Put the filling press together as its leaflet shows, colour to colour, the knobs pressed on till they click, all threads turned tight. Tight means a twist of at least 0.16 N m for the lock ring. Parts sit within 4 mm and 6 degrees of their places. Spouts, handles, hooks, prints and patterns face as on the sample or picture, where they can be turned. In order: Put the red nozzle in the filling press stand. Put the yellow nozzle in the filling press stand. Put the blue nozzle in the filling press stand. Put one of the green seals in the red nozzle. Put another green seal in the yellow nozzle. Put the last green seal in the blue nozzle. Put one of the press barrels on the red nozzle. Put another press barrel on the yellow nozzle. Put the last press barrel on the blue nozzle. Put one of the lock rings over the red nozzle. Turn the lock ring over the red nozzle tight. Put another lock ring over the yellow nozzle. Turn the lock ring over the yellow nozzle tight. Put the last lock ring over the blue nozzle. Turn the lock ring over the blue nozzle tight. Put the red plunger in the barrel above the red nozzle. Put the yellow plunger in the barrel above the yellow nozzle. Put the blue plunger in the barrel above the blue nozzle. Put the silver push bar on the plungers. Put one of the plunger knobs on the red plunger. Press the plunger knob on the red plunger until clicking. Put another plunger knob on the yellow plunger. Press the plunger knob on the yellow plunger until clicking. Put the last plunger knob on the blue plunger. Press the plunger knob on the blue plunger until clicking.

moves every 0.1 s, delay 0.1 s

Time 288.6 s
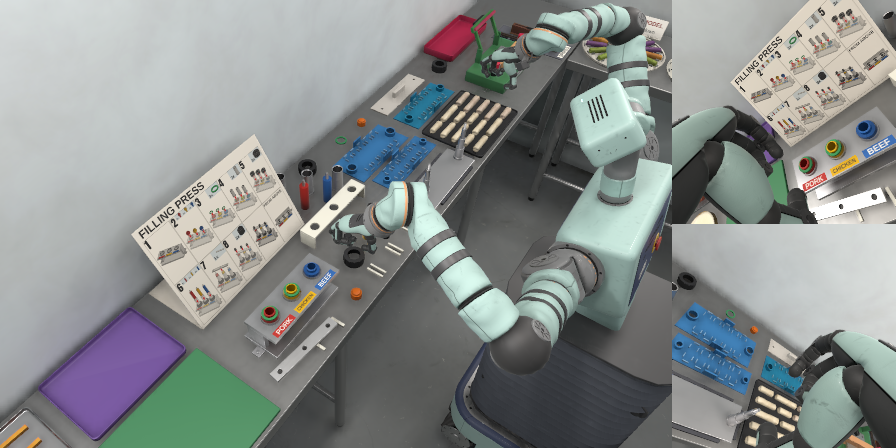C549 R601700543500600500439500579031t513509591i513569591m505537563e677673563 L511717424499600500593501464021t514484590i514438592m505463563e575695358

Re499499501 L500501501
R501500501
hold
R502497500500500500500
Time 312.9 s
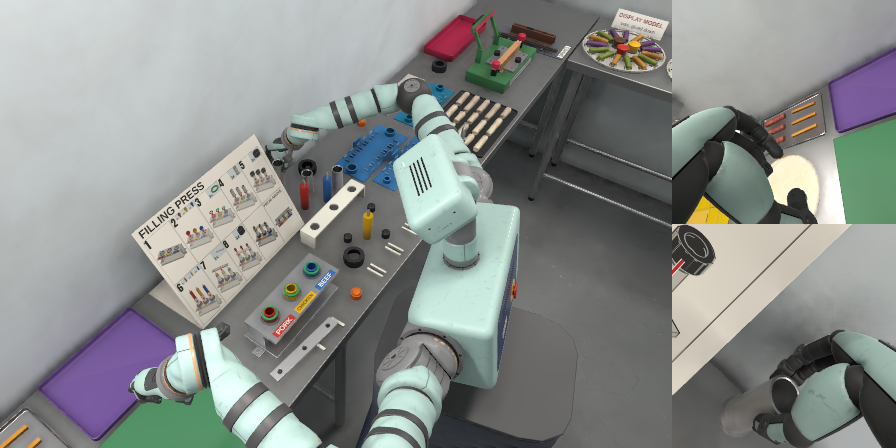C549 R460769544500600500418500558027t513520604i520559605m505559605e552708539 L434717344500600500600500490021t514484590i514438592m505463563e516690298

R513458479
R520468468
R524480459
R526491455
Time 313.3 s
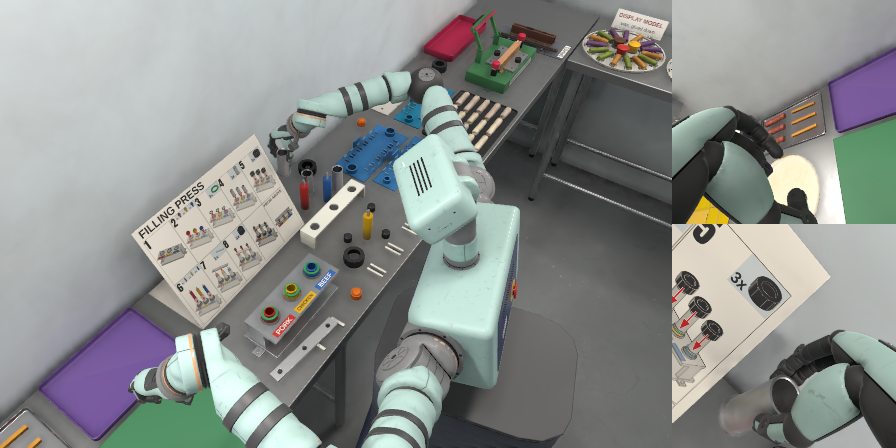C549 R467753533500600500418500558027t513520604i520559605m505559605e558700539 L434717344500600500600500490021t514484590i514438592m505463563e515690298

R527496454e505489497
R527498453
R526499453
R523499452
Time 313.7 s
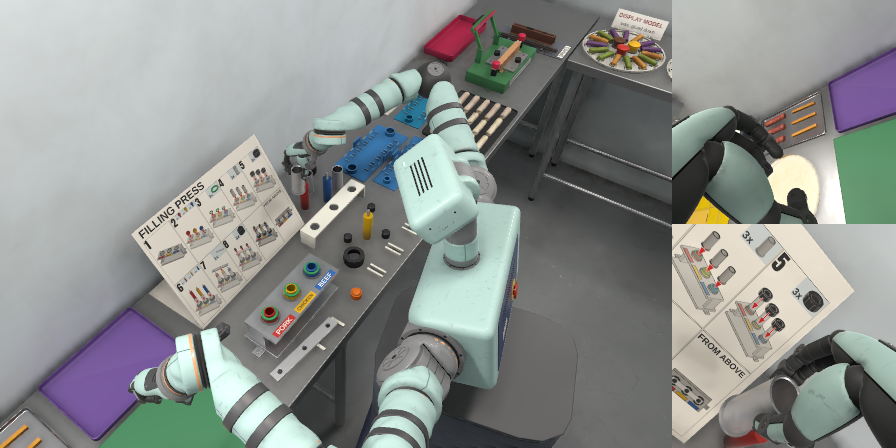C549 R478751513500600500418500558027t513520604i520559605m505559605e561695538 L434717344500600500600500490021t514484590i514438592m505463563e515690298

R519498450
R515498448
R510498447
R506498446
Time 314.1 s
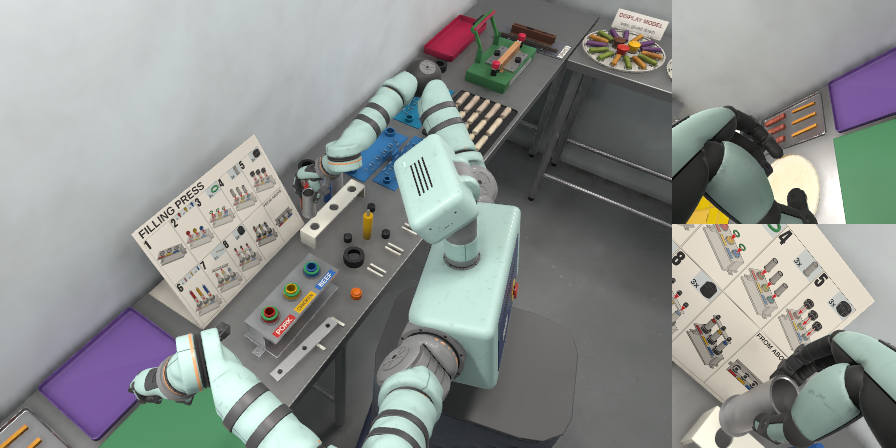C549 R485751491500600500418500558027t513520604i520559605m505559605e554691535 L434717344500600500600500490021t514484590i514438592m505463563e515690298

R500498447
R495498448
R490498449
R485497450
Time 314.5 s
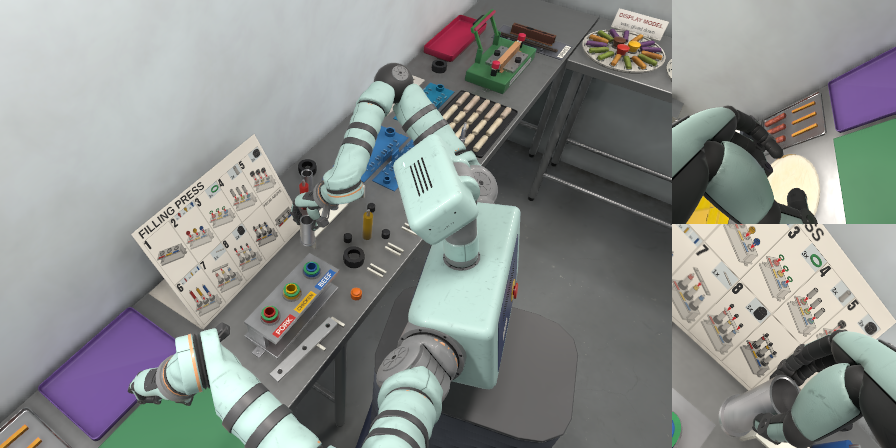C549 R484751468501600501418500558027t513520604i520559605m505559605e536686522 L434717344500600500600500490021t514484590i514438592m505463563e515690298

R482497452
R480498453499500501500
R478498454
R478497455
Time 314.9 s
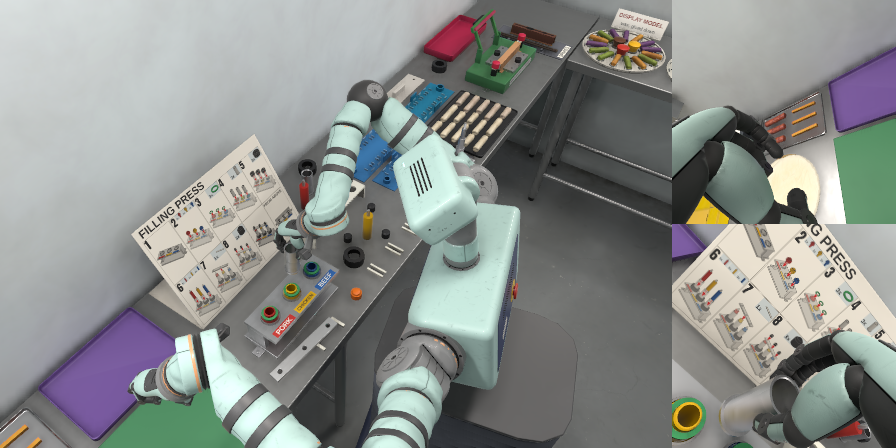C549 R475750446501600500419500558027t513520604i520559605m505559605e520685502 L434717344500600500600500490021t514484590i514438592m505463563e515690298

R480498458500500501500
R482499463
R485502469
R488504477
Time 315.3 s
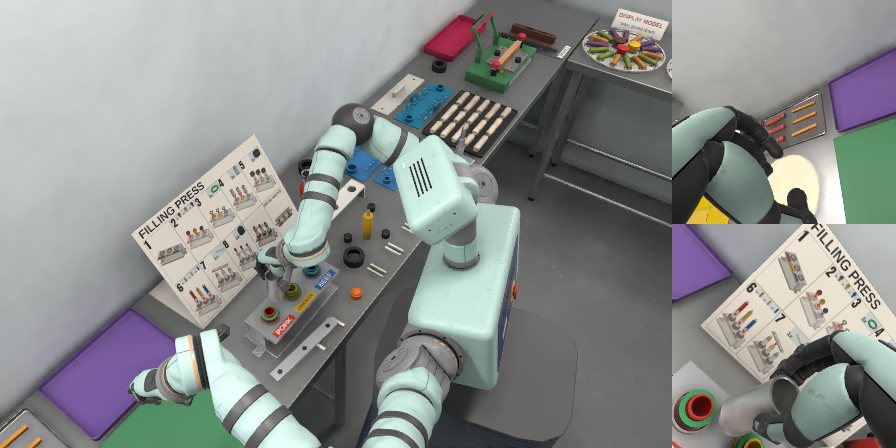C549 R467751428501600501419500558027t513520604i520559605m505559605e512686483 L434717344500600500600500490021t514484590i514438592m505463563e515690298

R493507488
R498509497
R500505501
R501501501
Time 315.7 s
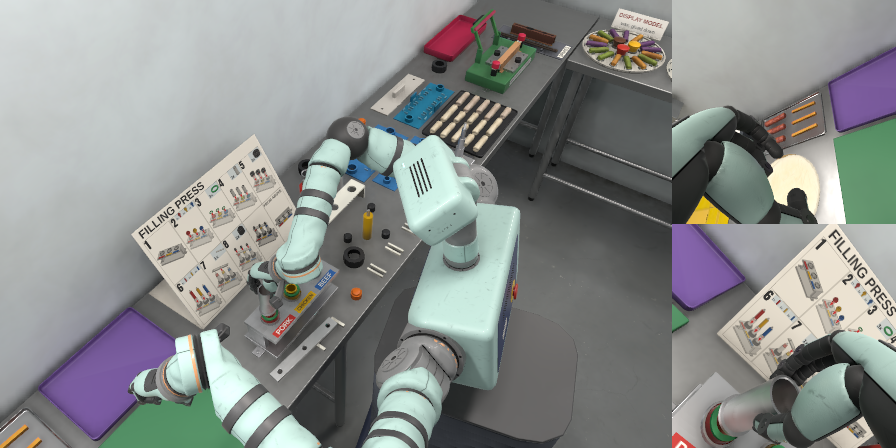C549 R464755423500600501419500558027t513520604i520559605m505559605e510689476 L434717344500600500600500490021t514484590i514438592m505463563e515690298

R502499501
hold
hold
R502501501
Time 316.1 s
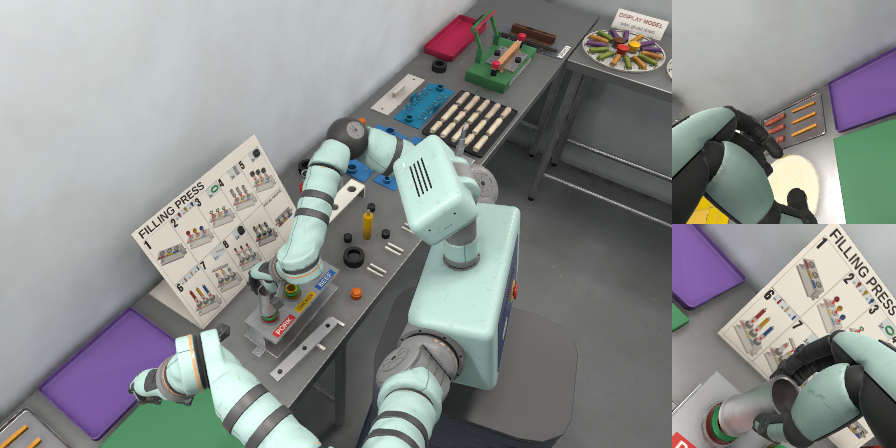C549 R464755423500600500419500558027t513520604i520559605m505559605e509689476 L434717344500600500600500490021t514484590i514438592m505463563e515690298

R503505500
R503505500501500499500
R502504501
R502503501500500500500e497507501
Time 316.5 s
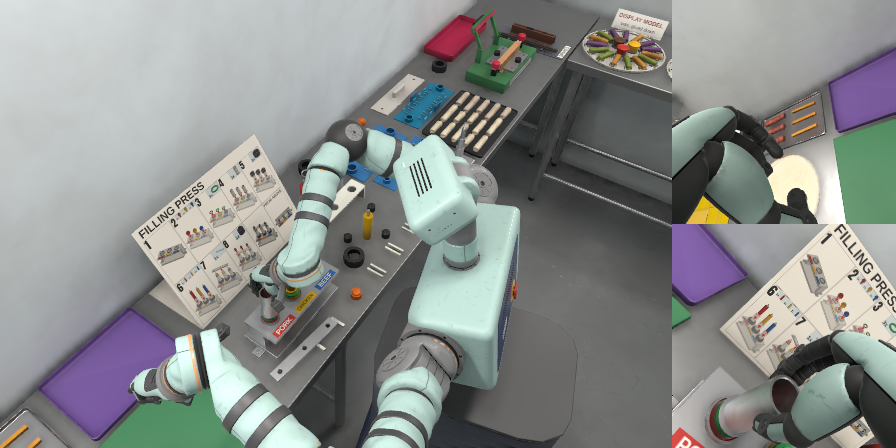C549 R464757423501600501419500558027t513520604i520559605m505559605e509690476 L434717344500600500600500490021t514484590i514438592m505463563e515690298

R502502501
hold
hold
hold
hold
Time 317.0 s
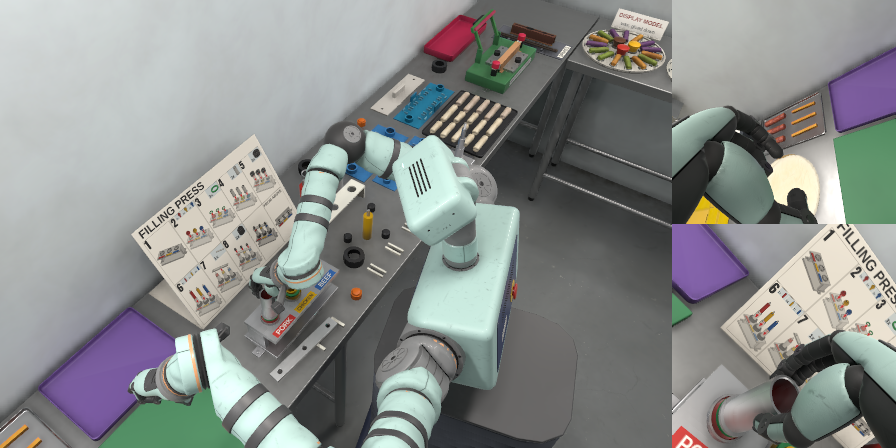C549 R465759423501600501419500558027t513520604i520559605m505559605e508692476 L434717344500600500600500490021t514484590i514438592m505463563e515690298

hold
R501499500500502500500t501507499i500497500m500497499
R501499500500504500500t499500500i500499500m500499500
Rt500499500i500501500m500501500
R501496501t500499500i500502500m500502500
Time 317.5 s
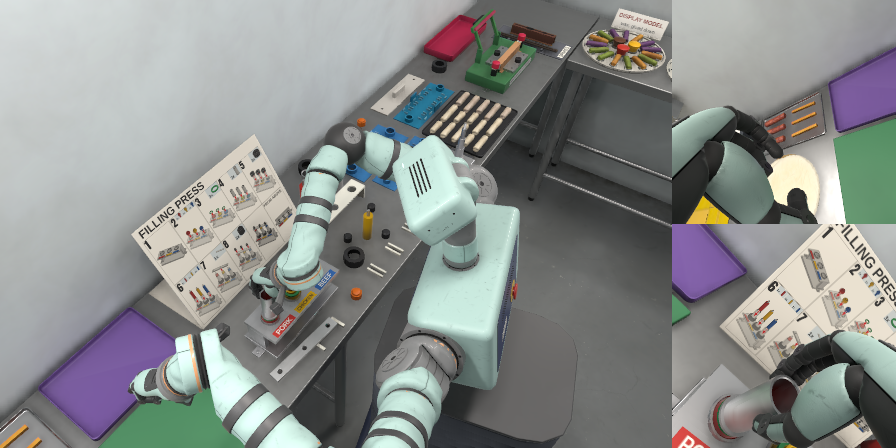C549 R464759423501600501420500561028t513519605i520559605m505560605e508692475 L434717344500600500600500490021t514484590i514438592m505463563e515690298

R502489501t500498500i500503500m500503500
R503481504t500498500i500503500m500503500
R508483518t500492500i500508500m500508500
R514490534t500489500i500510500m500510500
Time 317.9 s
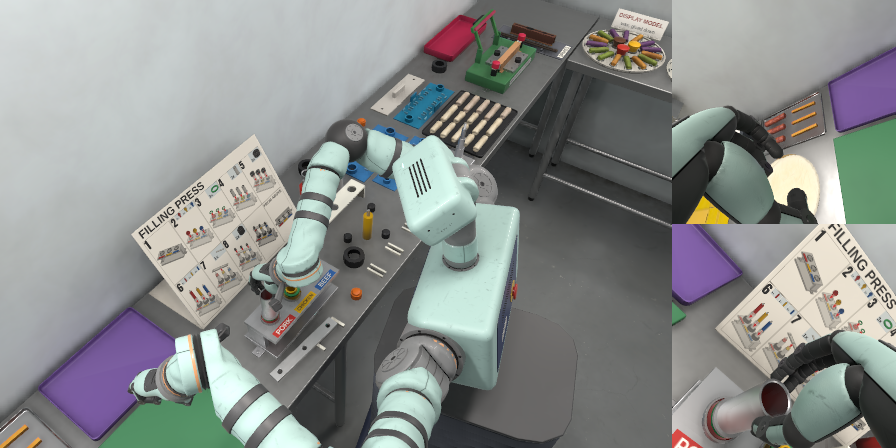C549 R465755423501600501421500561033t512517605i520562605m505562605e509690476 L434717344500600500600500490021t514484590i514438592m505463563e515690298

R517496544i500509500
R519502549500500500500m500505500e514500546
R520505550
R520506549500500500500
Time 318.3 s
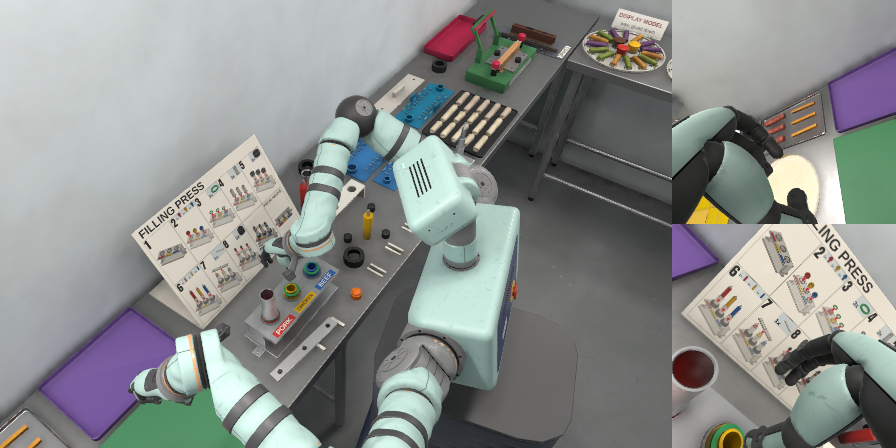C549 R471753441500600500420500561053t512507605i520572605m505572605e515687493 L434717344500600500600500490021t514484590i514438592m505463563e515690298

R519506549
R518506550
R516506551501499499500
R514505551
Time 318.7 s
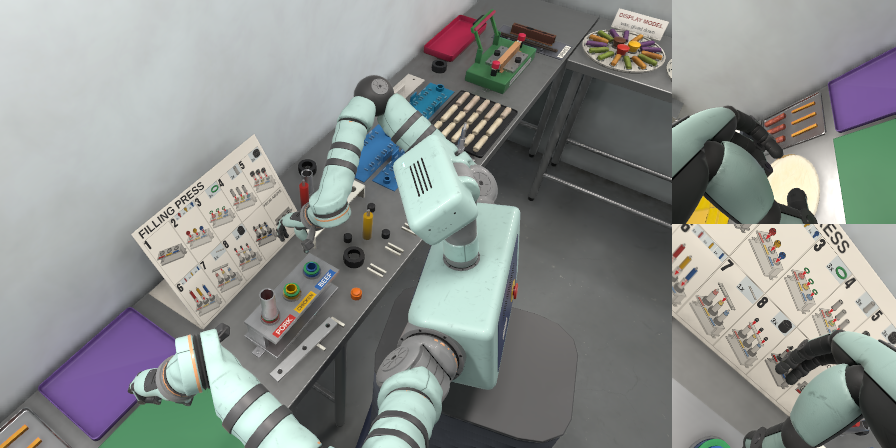C549 R479756463500600500420500560055t512506605i520573605m506573605e526688513 L434717344500600500600500490021t514484590i514438592m505463563e515690298

R511506552
R509506552500500500500
R507506551
R505506552
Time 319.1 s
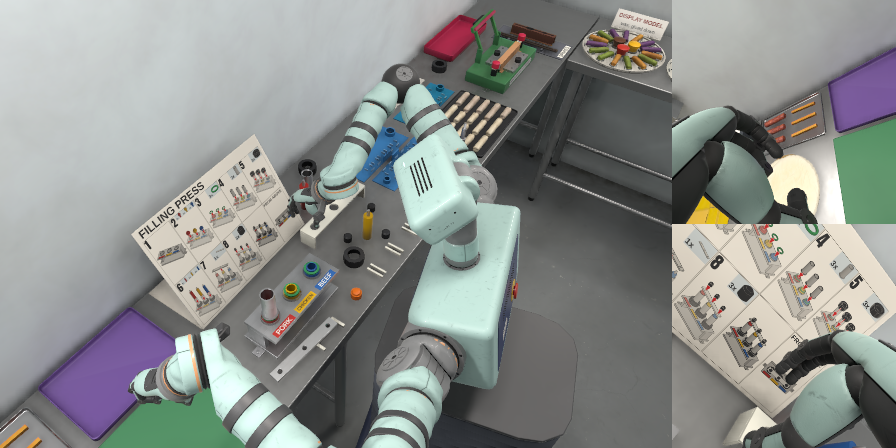C549 R483759485500600500420500559055t512506605i520573605m506573605e543691530 L434717344500600500600500490021t514484590i514438592m505463563e515690298

R503506553
R500505552
R498505551500499500500
R497505551
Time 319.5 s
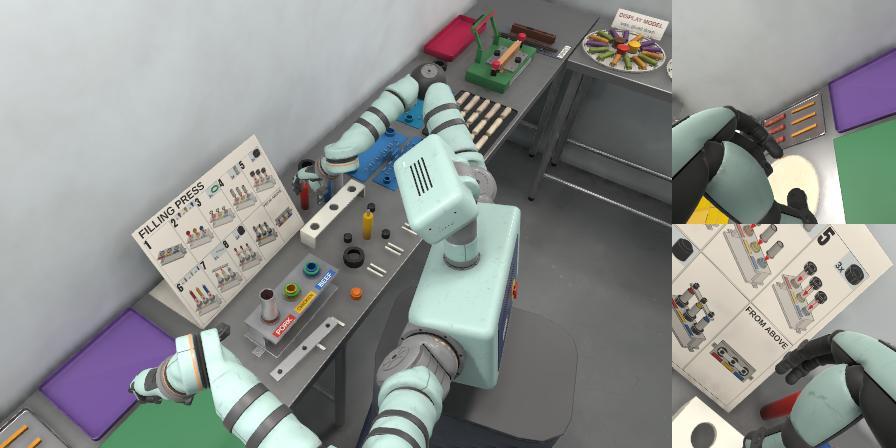C549 R484763508500600500419500559055t512506605i520573605m506573605e560697539 L434717344500600500600500490021t514484590i514438592m505463563e515690298

R496505552
R496506551501500501500
R496506547
R496506541
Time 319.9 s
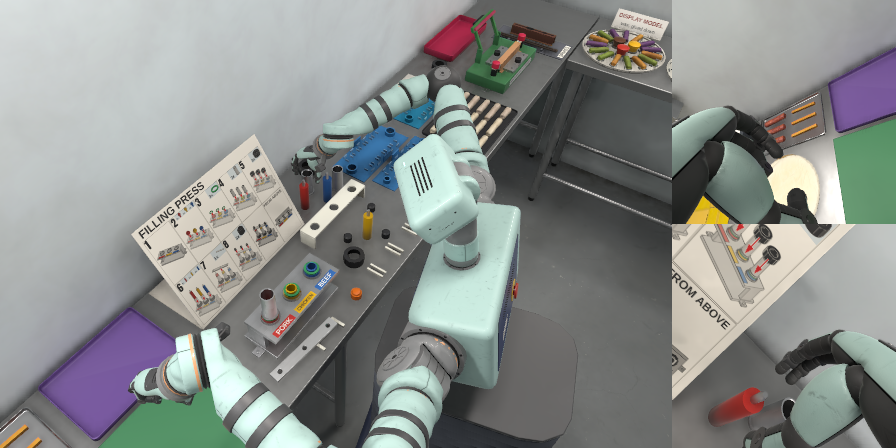C549 R482766531501600500419501558055t512506605i520573605m505573605e569701542 L434717344500600500600500490021t514484590i514438592m505463563e515690298

R497507533
R498508525
R499509514
R501510504500499500500
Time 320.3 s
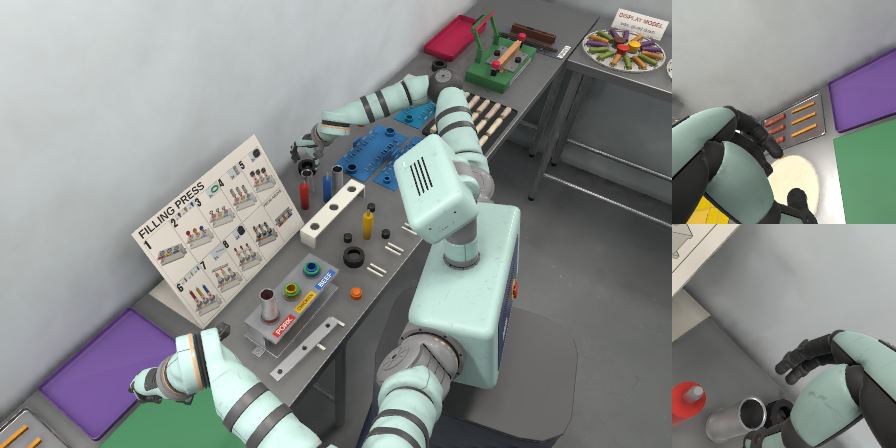C549 R480770547500600500419500558055t512506605i520573605m505573605e570703543 L434717345500600500600500490021t514484590i514438592m505463563e515690298

R501506500
hold
hold
hold
hold
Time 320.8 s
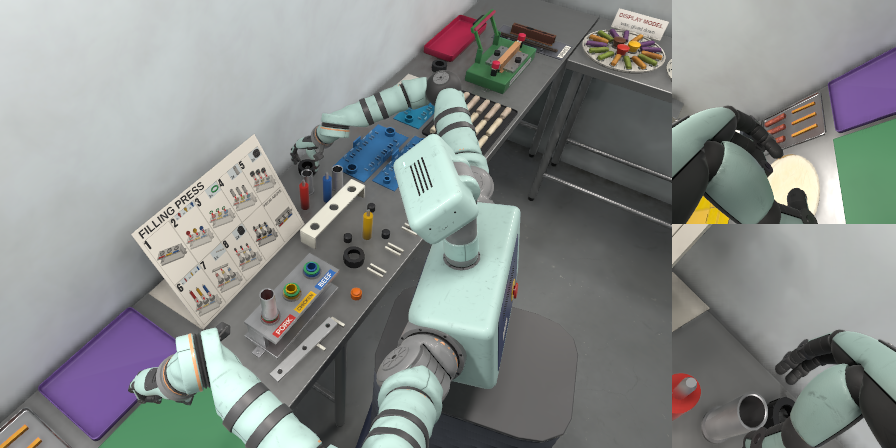C549 R480773548500600500418500558055t512506605i520573605m505573605e570704543 L434717344500600500600500490021t514484590i514438592m505463563e515690298

hold
R500498499
hold
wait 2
R502508500t500506500i500495500m500494500
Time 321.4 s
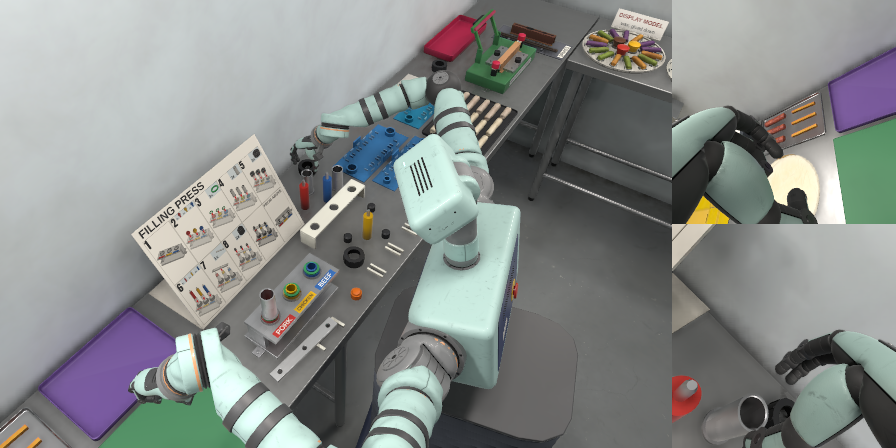C549 R480773548500600500418500558055t512506605i520573605m505573605e570704543 L434717344500600500600500490021t514484590i514438592m505463563e515690298

R503518501t500511500i500489500m500489500
R502522501t500512500i500488500m500488500
R501521500t500507500
R502516500t500504499i500498499m500498499
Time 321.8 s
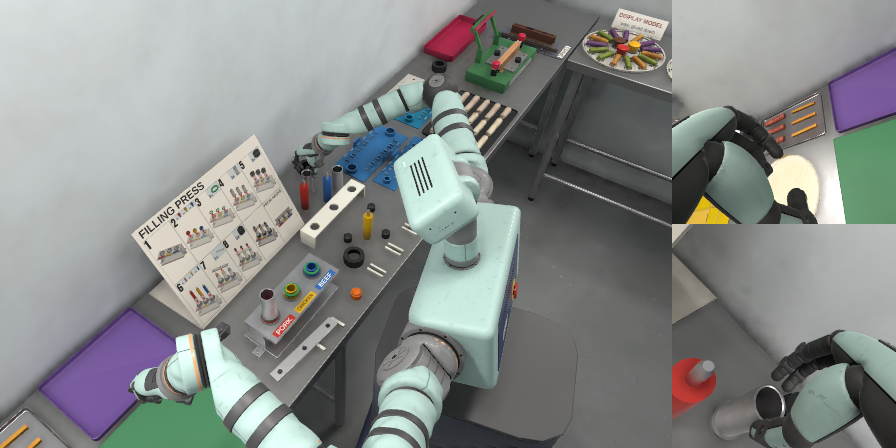C549 R480781548500600500418500558034t512516605i520562605m505562605e568707543 L434717344500600500600500490021t514484590i514438592m505463563e515690298

R502509500t500500499i500498500m500498500
R501503499t500499500m500499500
Rt500505500i499497500m500497500
Rt501510499i499495499m500495499
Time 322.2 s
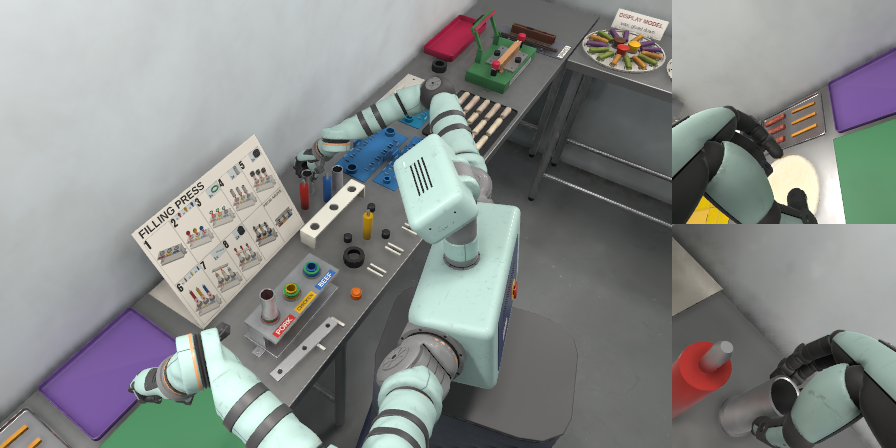C549 R480785548500600500418500558031t513517604i520560605m505560605e567709544 L434717344500600500600500490021t514484590i514438592m505463563e515690298

Rt501513497i499494498m500494498
R501497500
R501488500t501513497i500493499m500492498
R501477500
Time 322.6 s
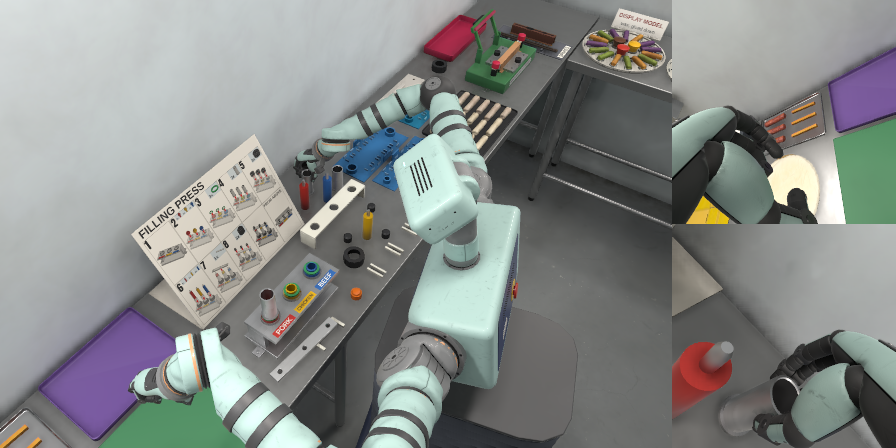C549 R480784548500600500418500558027t513519604i520559605m506559605e567709544 L434717345500600500600500490021t514484590i514438592m505463563e515690298

R501464500i499493499e505486497
R501454500
R501448499
R501445497
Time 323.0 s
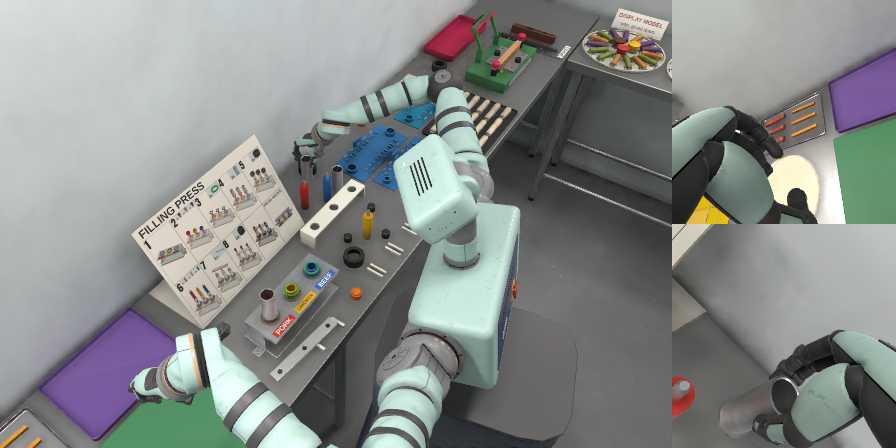C549 R480768548500600500418500558027t513519604i520558605m506559605e571703543 L434717344500600500600500490021t514484590i514438592m505463563e515690298

R501447489500501500500
R500452479
R499466464
R498482452
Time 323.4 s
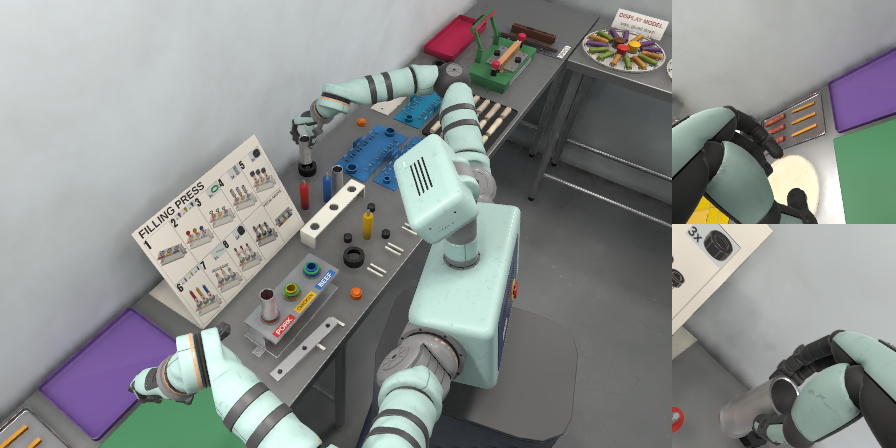C549 R480747541500600500419500558027t513519604i520558605m506559605e574698541 L434717345500600500600500490021t514484590i514438592m505463563e515690298

R498495447e482489494
R498502446
R499505446
R499505445
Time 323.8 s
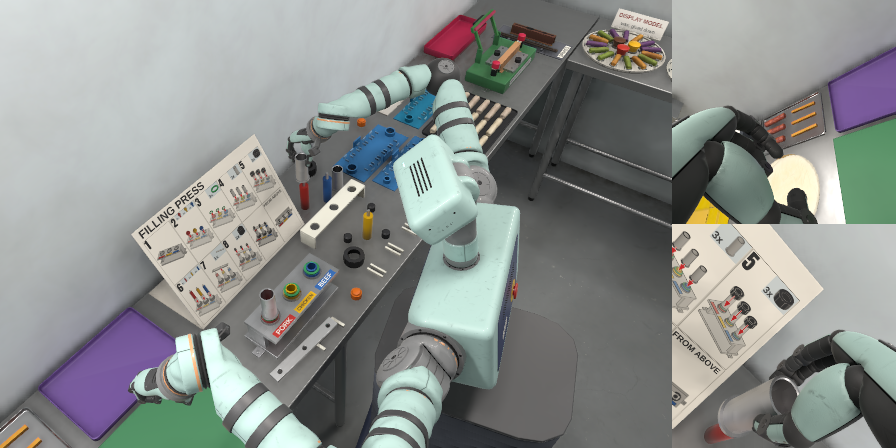C549 R479745518500600500419500558027t513519604i520558605m506559605e567693539 L434717344500600500600500490021t514484590i514438592m505463563e515690298

R499505445
R499505446
R498504446
R498504446
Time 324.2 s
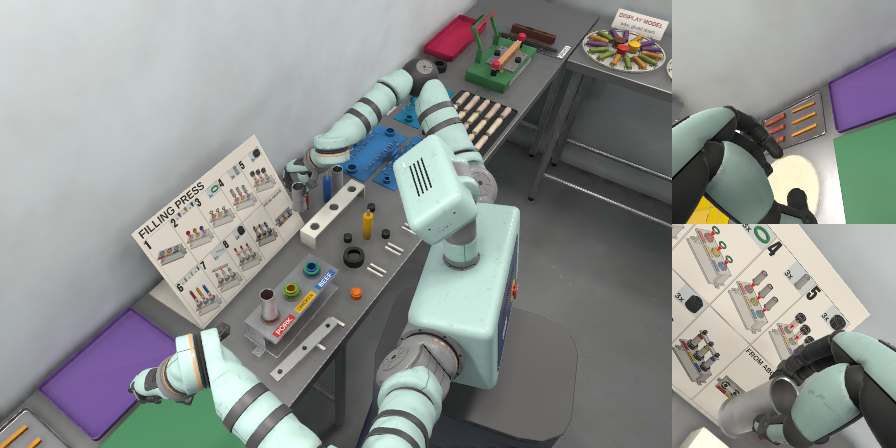C549 R478748494500600500419500558027t513519604i520558605m506559605e552690533 L434717344500600500600500490021t514484590i514438592m505463563e515690298

R499505446
R499505446
R499504447
R499504448
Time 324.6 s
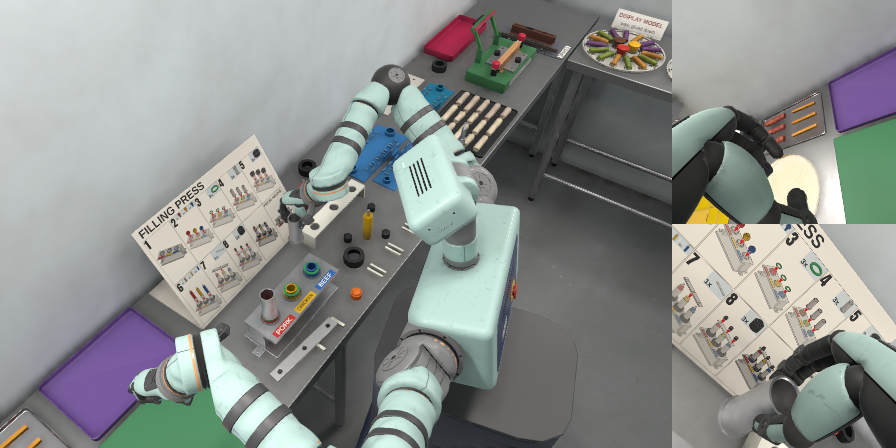C549 R477751470500600501419500558027t513519604i520558605m506559605e534686520 L434717344500600500600500490021t514484590i514438592m505463563e515690298

R499504450
R500504455
R500503463
R500502470
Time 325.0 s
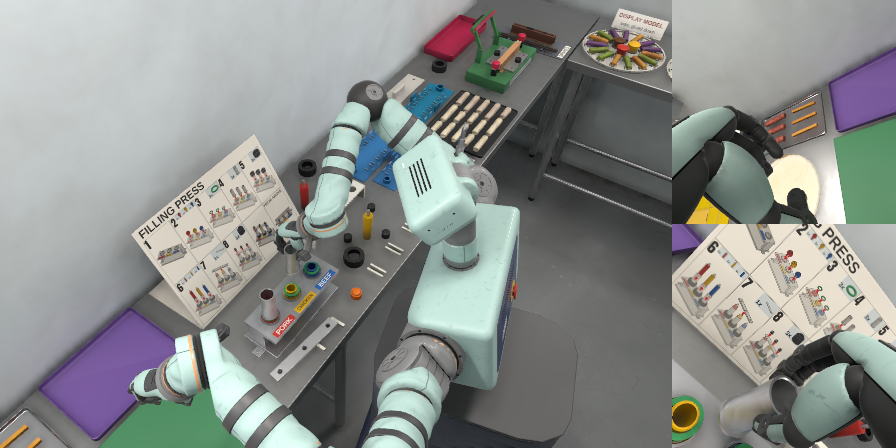C549 R476754448501600501419500558027t513519604i520558605m506559605e520685503 L434717344500600500600500490021t514484590i514438592m505463563e515690298

R501501478
R501500485
R501499493
hold
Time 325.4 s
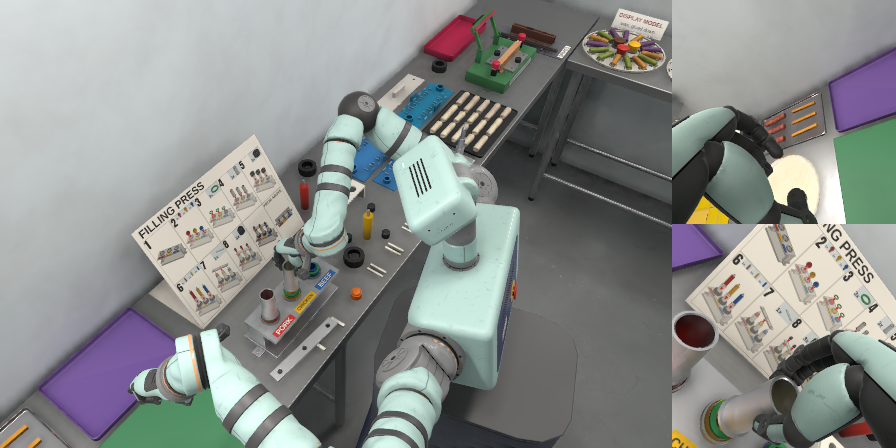C549 R476755439501600500419500558027t513519604i520558605m506559605e516686493 L434717344500600500600500490021t514484590i514438592m505463563e515690298

hold
hold
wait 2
R502498501
hold
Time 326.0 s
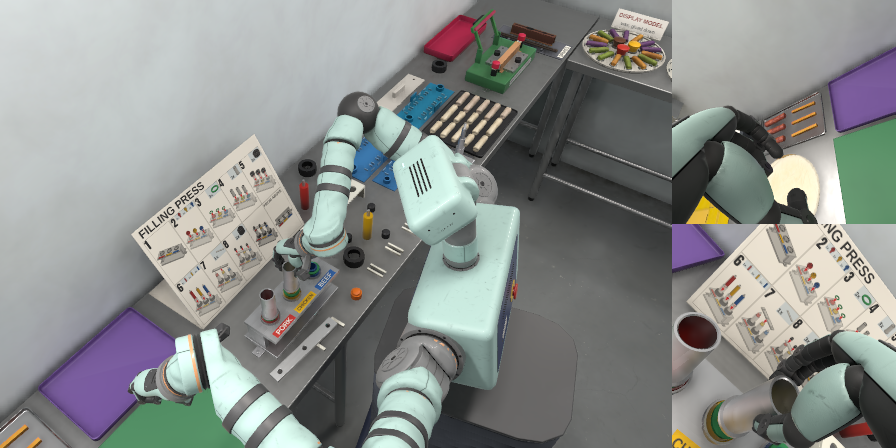C549 R476755439500600500419500558027t513519604i520558605m506559605e515686493 L434717344500600500600500490021t514484590i514438592m505463563e515690298

hold
Rt500513497i500494499
hold
R501500501
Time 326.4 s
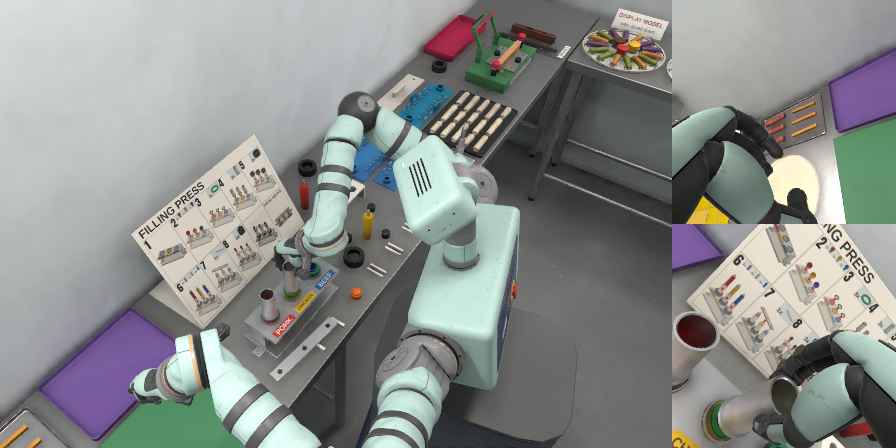C549 R476755439500600500419500558027t513519604i520558605m506559605e515686493 L434717344500600500600500490021t514484590i514438592m505463563e515690298

R501504500501500501500
R501506500
R501505500501500500500
R502503501
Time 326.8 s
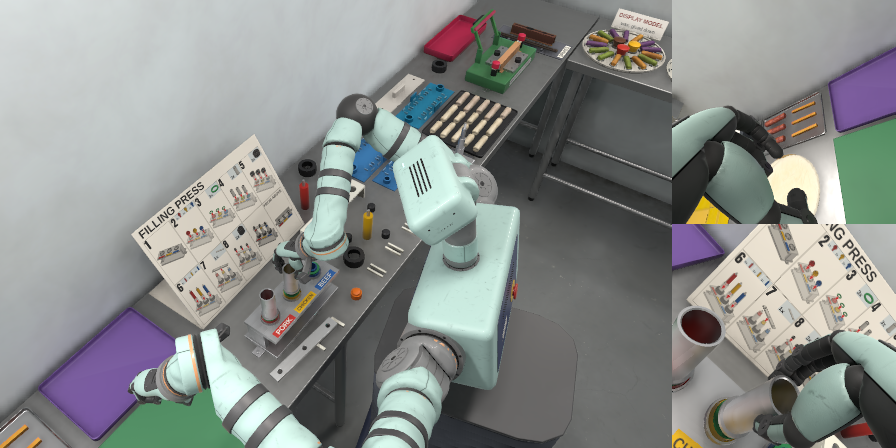C549 R476757439500600501419499558027t512519604i521558605m506559605e515687492 L434717344500600500600500490021t514484590i514438592m505463563e515690298

R502502501
R501501501
hold
hold
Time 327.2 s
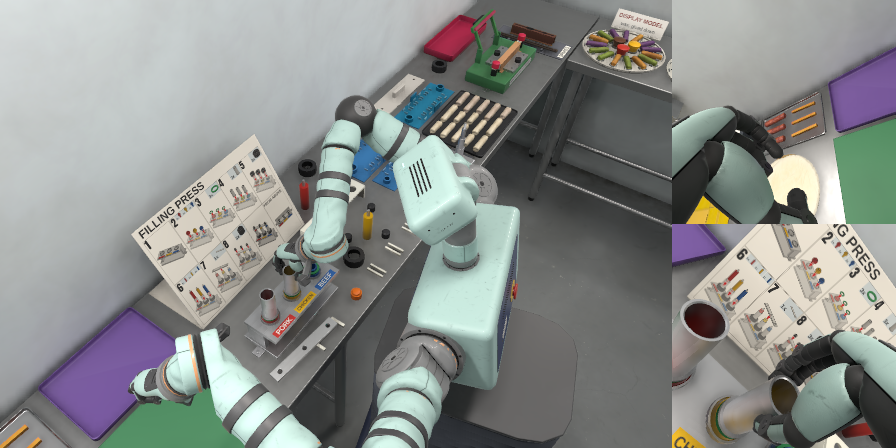C549 R476759440500600502419499558027t512519604i521558605m506559605e514687492 L434717344500600500600500490021t514484590i514438592m505463563e515690298

hold
R502499500500502500500t500506499i499497499m499496499
R502499500500504500500t501500500i500499500m500499500
Rt500499500i500501500m500501500
R501496501t500499500i500502500m500502500
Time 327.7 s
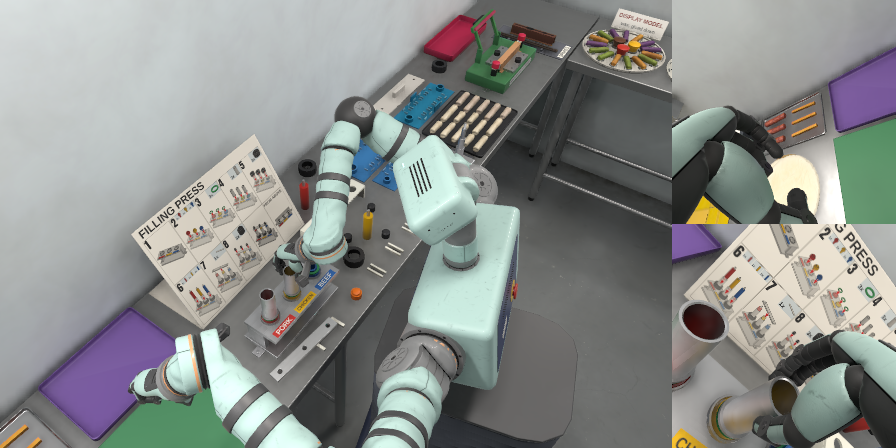C549 R476759439500600502421499561029t512518604i521558605m505559606e514687491 L434717344500600500600500490021t514484590i514438592m505463563e515690298

R501488501t500499500i500503500m500503500
R502479503500501500500t500498500i500503500m500503500
R505475513500502500500t500492500i500509500m500508500
R508476525500502500500t500488500i500512500m500511500
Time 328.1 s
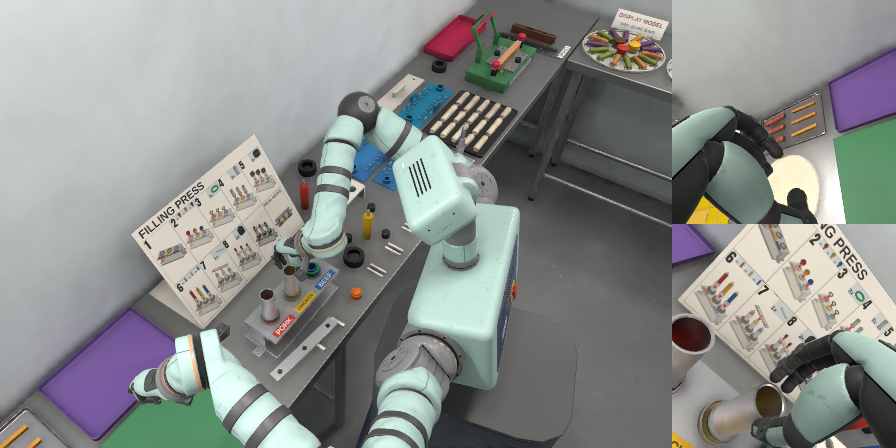C549 R476753440500600502421499562034t512516604i521562606m506563606e515685492 L434717344500600500600500490021t514484590i514438592m505463563e515690298

R511487539500502500500t500491500i499510500
R512499549500502500500
R513506553500503500500
R514508553500503500500
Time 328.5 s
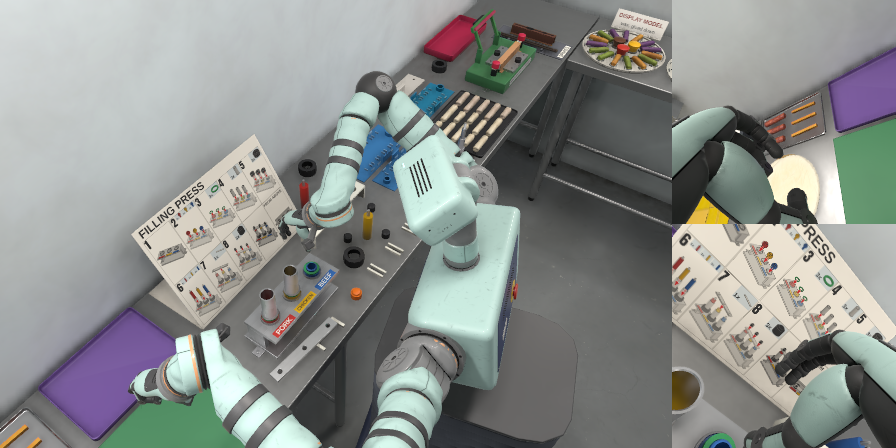C549 R480749458500600501423499564054t512506604i520573606m506573606e525681506 L434717344500600500600500490021t514484590i514438592m505463563e515690298

R514508551500503500500
R514509551500503500500
R513509552500503500500
R513509552501503500500
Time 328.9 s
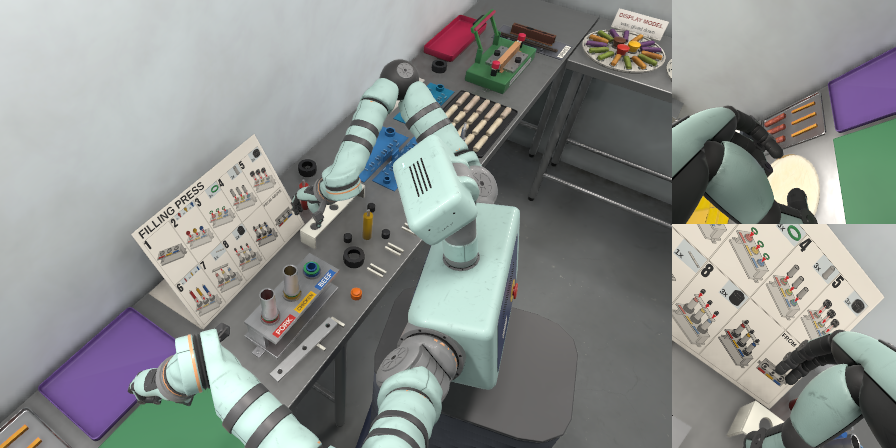C549 R486754481500600500426500568055t512506604i520573606m506573606e539685523 L434717344500600500600500490021t514484590i514438592m505463563e515690298

R513509552501503500500
R513509552500503500500
R514508551500503500500
R514508551501503500500
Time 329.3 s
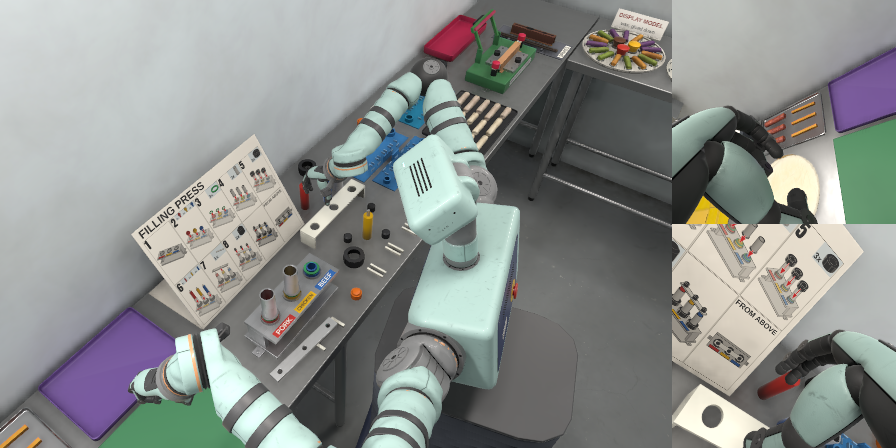C549 R491758504500600500429500571055t512506604i520573606m506573606e558691536 L434717344500600500600500490021t514484590i514438592m505463563e515690298

R513508552501503500500
R513509552500503500500
R513509551500502500500
R513509550501502500500
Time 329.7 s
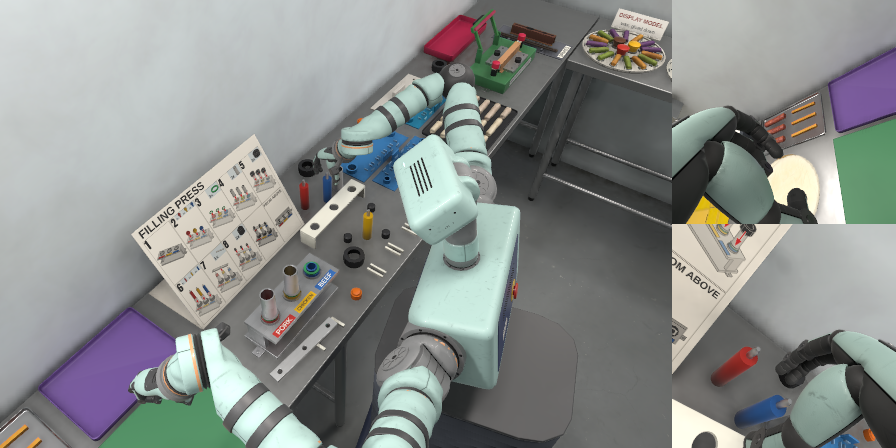C549 R497763527500600500432500573055t512506604i520573606m506573606e576698541 L434717344500600500600500490021t514484590i514438592m505463563e515690298

R512508547501502500500
R511508542500502500500
R509509534500503500500
R507510527
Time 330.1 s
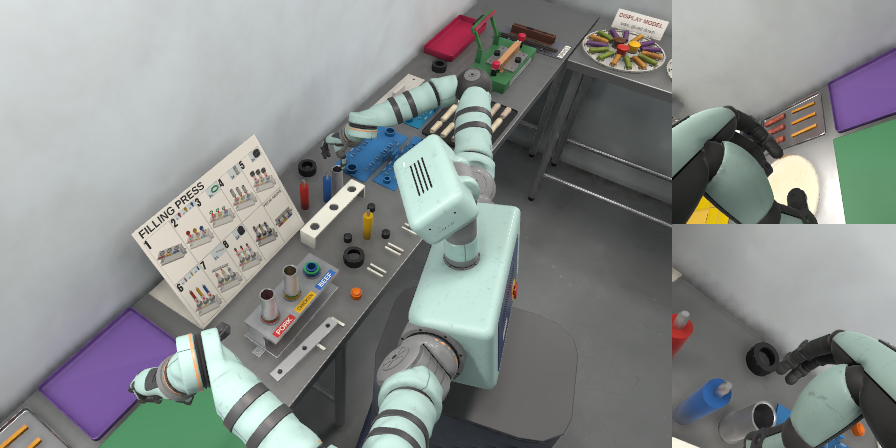C549 R501767547500600500434500575055t512506604i520573606m506573606e587702542 L434717345500600500600500490021t514484590i514438592m505463563e515690298

R504511515501502501500
R502511505
R502507500
R501501499500500500500
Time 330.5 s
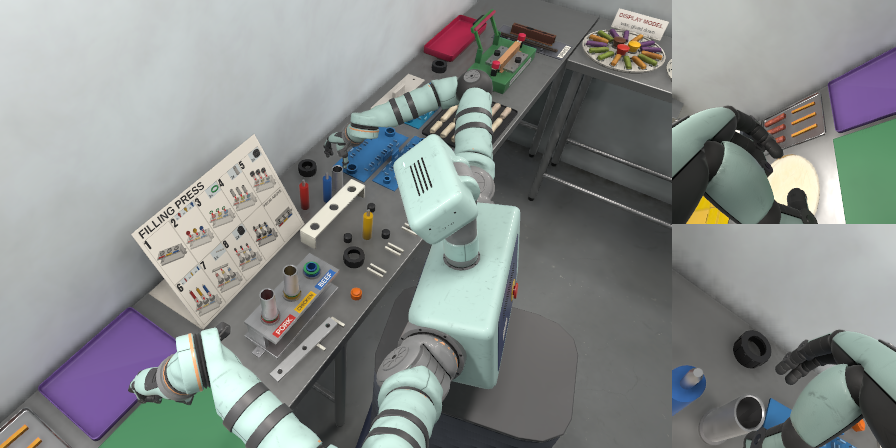C549 R503773553500600500436500577055t512506604i520573606m506573606e588703542 L434717345500600500600500490021t514484590i514438592m505463563e515690298

hold
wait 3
R500498499
hold
hold
